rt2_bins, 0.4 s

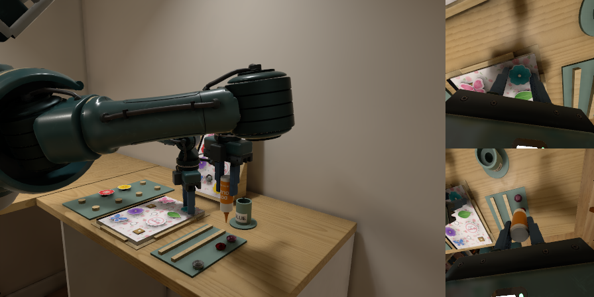R 434 -268 149, 1 0 -100, -1 -100 0, 30. L 506 -68 22, 0 -1 -100, -51 -86 0, 44. Base. Camera -149 -717 419, 76 61 -23, 63 -78 2

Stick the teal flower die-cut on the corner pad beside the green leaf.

0 128 128 128 128 128 128 196 128 128 129 127 127 128 124 128 128 128
